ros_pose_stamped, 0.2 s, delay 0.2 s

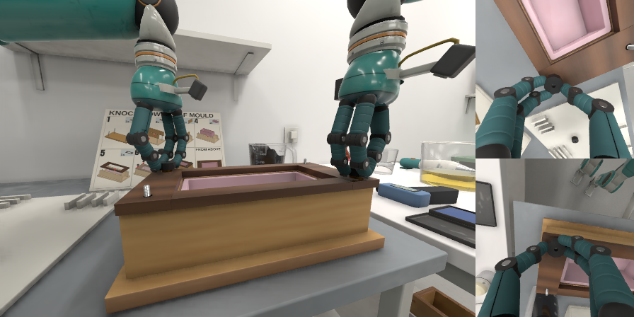R 447 -145 128, -1 0 -100, -55 83 0, 18, tips 0 -18 145, 12 13 145, -12 20 147. L 455 175 128, 0 2 -100, -99 14 0, 15, tips 0 17 145, 12 -20 146, -12 -11 145. Base. Head 7 9. Camera 196 11 174, 98 11 -15, 12 -99 0
right_pose: {position: {x: 0.4472, y: -0.1447, z: 0.1281}, orientation: {x: 0.290, y: -0.957, z: 0.000, w: 0.003}}
right_gripper: {position: 0.0176}
right_thumb: {thumb_x: 0.0000, thumb_y: -0.0182, thumb_z: 0.1450}
right_index: {index_x: 0.0115, index_y: 0.0132, index_z: 0.1450}
right_middle: {middle_x: -0.0115, middle_y: 0.0198, middle_z: 0.1467}
left_pose: {position: {x: 0.4551, y: 0.1748, z: 0.1276}, orientation: {x: -0.654, y: 0.756, z: 0.005, w: 0.007}}
left_gripper: {position: 0.0153}
left_thumb: {thumb_x: 0.0000, thumb_y: 0.0169, thumb_z: 0.1445}
left_index: {index_x: 0.0115, index_y: -0.0202, index_z: 0.1465}
left_middle: {middle_x: -0.0115, middle_y: -0.0108, middle_z: 0.1453}
base: {forward: 0.0000, left: 0.0000, turn_left: 0.000}
head: {pan: 0.116, tilt: 0.150}

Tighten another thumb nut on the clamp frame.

right_pose: {position: {x: 0.4465, y: -0.1428, z: 0.1279}, orientation: {x: 0.184, y: -0.983, z: -0.003, w: 0.001}}
right_gripper: {position: 0.0009}
right_thumb: {thumb_x: 0.0000, thumb_y: 0.0059, thumb_z: 0.1336}
right_index: {index_x: 0.0115, index_y: 0.0044, index_z: 0.1411}
right_middle: {middle_x: -0.0115, middle_y: -0.0026, middle_z: 0.1384}
left_pose: {position: {x: 0.4547, y: 0.1730, z: 0.1275}, orientation: {x: -0.572, y: 0.820, z: 0.004, w: 0.001}}
left_gripper: {position: 0.0003}
left_thumb: {thumb_x: 0.0000, thumb_y: -0.0026, thumb_z: 0.1350}
left_index: {index_x: 0.0115, index_y: 0.0021, index_z: 0.1383}
left_middle: {middle_x: -0.0115, middle_y: -0.0036, middle_z: 0.1419}
base: {forward: -0.0002, left: 0.0000, turn_left: 0.000}
head: {pan: 0.114, tilt: 0.150}
